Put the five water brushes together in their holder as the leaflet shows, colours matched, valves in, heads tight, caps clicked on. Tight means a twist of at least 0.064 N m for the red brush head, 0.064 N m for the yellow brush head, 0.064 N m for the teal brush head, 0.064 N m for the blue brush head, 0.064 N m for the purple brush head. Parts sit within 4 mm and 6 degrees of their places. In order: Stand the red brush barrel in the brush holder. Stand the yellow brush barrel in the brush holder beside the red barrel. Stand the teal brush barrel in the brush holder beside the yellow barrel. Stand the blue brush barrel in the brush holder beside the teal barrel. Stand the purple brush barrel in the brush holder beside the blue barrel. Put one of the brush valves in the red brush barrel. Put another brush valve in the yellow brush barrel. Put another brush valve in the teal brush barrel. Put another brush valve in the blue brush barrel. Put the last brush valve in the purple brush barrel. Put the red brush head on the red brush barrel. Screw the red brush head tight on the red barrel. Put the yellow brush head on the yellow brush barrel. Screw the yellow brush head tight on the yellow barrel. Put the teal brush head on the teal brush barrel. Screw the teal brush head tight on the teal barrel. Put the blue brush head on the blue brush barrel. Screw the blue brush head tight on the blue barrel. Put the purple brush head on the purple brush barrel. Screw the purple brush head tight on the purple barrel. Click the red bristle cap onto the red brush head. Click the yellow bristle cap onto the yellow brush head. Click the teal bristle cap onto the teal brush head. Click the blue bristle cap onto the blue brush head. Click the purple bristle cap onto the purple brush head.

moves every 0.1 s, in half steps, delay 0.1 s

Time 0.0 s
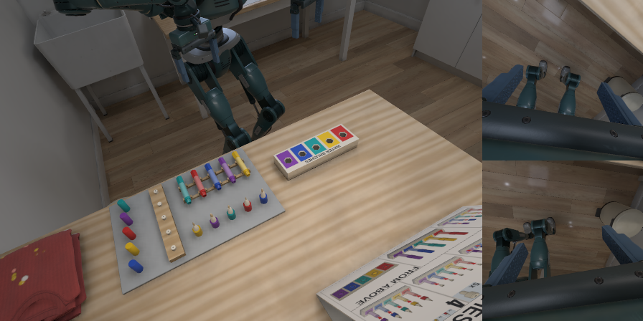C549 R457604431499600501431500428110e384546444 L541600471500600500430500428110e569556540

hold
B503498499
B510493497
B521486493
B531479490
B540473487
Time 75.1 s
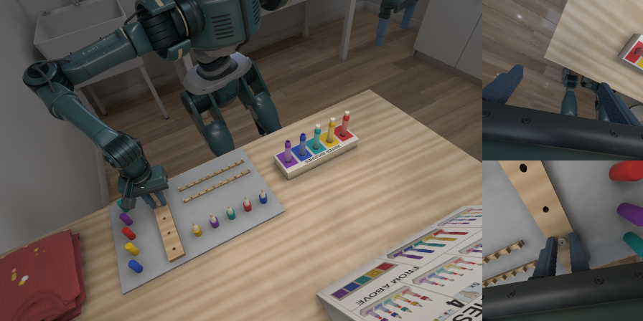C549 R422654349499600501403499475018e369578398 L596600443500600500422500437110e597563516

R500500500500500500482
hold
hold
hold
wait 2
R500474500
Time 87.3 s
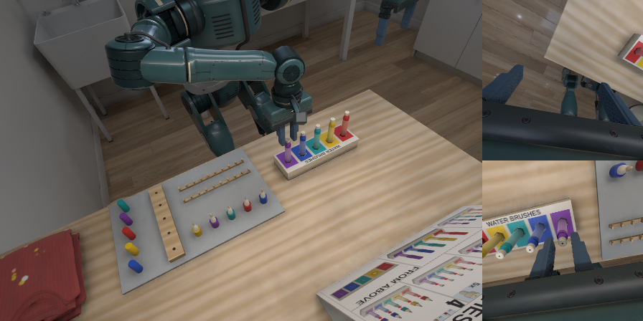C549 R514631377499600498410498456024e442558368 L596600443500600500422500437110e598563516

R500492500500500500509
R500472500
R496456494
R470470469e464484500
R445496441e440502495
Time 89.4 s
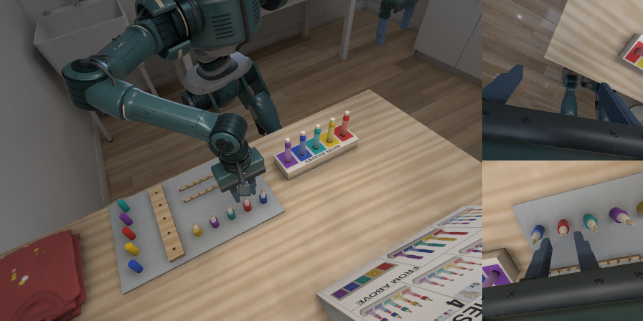C549 R484645344499600500410499456033e417567367 L596600443500600500422500437110e598563516

R498548498500500500495
R500544500
R500538500
R500524500
hold
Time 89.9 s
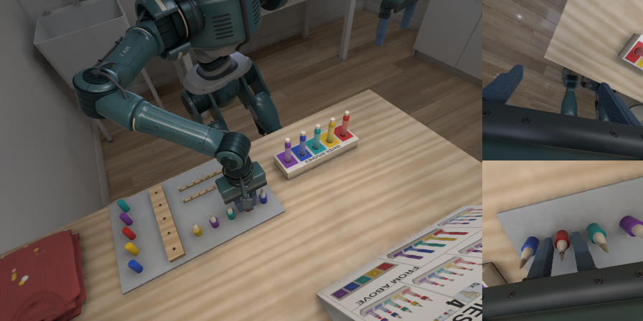C549 R484656344499600501410499456028e419572367 L596600443500600500422500437110e598563516

hold
R500498500500500500483
hold
hold
hold
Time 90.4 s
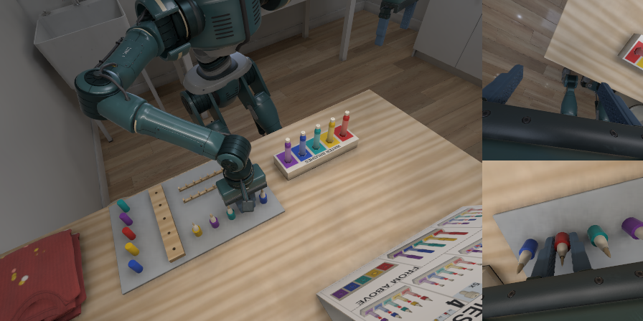C549 R484656344499600500410499456020e419572367 L596600443500600500422500437110e598563516

hold
hold
R500474500
R502444502
R515418511e500462502
R531408522
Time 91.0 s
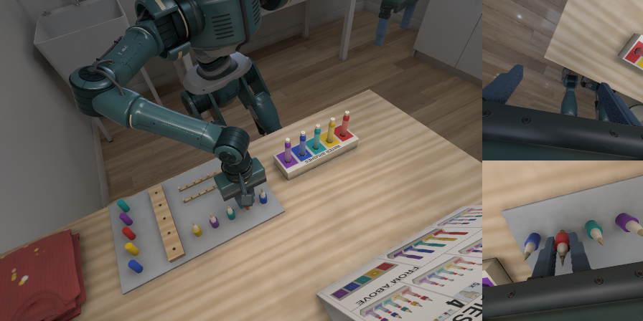C549 R485646345499600500410499456020e417568367 L595600443500600500422500437110e598563516

R554420539
R573444556500502500500
R587464566500504500500
R592476567500504500500e580480500
R592482567e584482504
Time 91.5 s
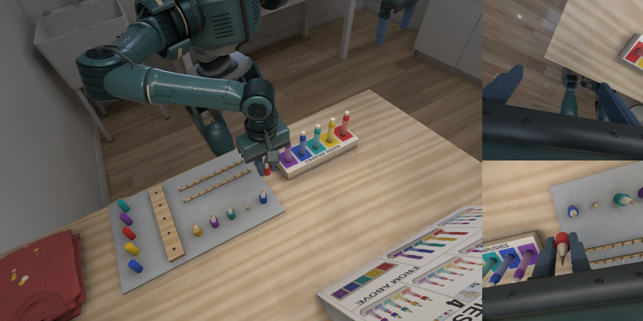C549 R504632359499600500409499458020e431560367 L596600443500600500422500437110e598563516

R592484567500504500500e589482509
R594482569
R594484567500504500500
R592484567
R592484567500504498500
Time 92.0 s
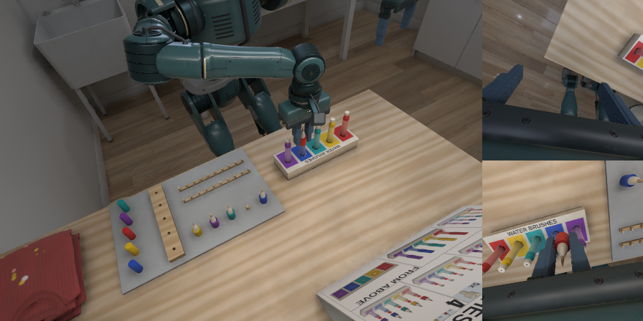C549 R528628377498600499408498461020e456557371 L596600443500600500422500437110e598563516

R592482569
R592484567500504498500
R591486565
R585492564500502500500
R565506549498502500500e563504549
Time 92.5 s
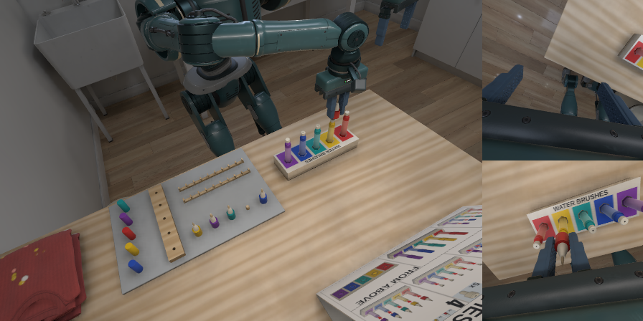C549 R552624394498600499407498463020e479558384 L596600443500600500422500437110e598563516

R540518530498502498500
R519514511
hold
hold
hold
hold
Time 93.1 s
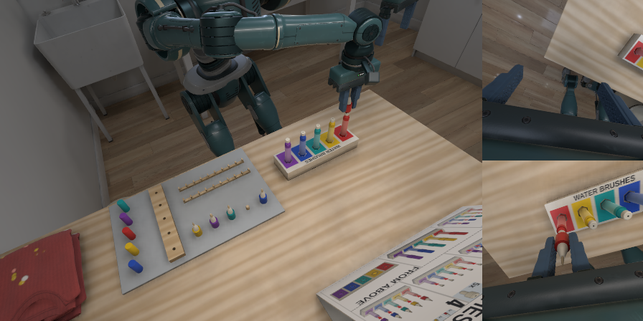C549 R557626398499600498407499464020e484559388 L596600443500600500422500437110e598563516

hold
R500500498502500500500
R502504496
R502508496
R502510500
R500510500
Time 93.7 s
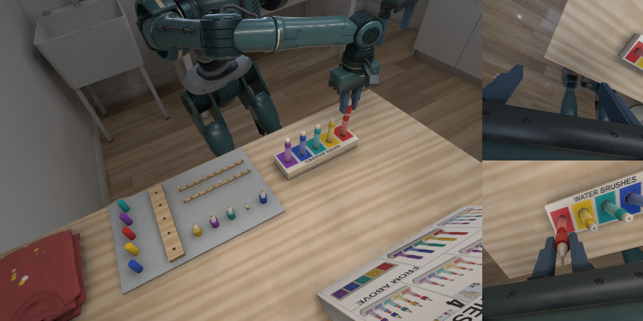C549 R558628398499600499407499464020e484560388 L596600443500600500422500437110e598563516

R500510500
R500508500
hold
hold
hold
R500502500500456500500
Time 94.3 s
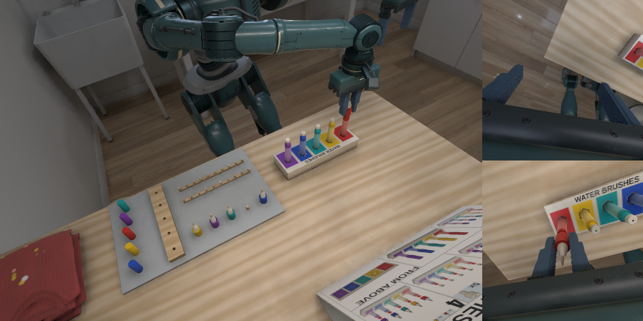C549 R558629398499600499407499464020e484561388 L596600443500600500422500437110e598563516

R500506500500412500500
R500510498500394500500
R500510500500394500500
R500512500500392500500
R500510500500406500500
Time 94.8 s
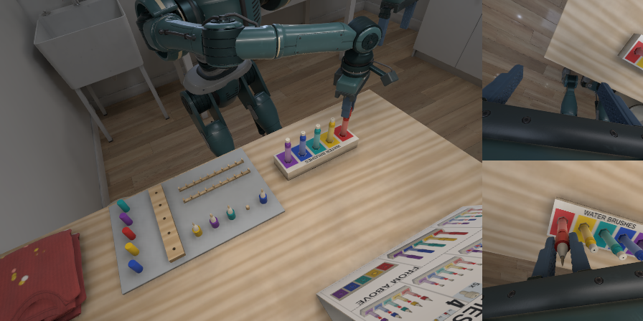C549 R558631398499600500460499409020e484565387 L596600443500600500422500437110e598563516

R500506500500484500500
R500506500500570500500e502494502
R500506500500616502500
R500506500500624502500
R500506500500626500500
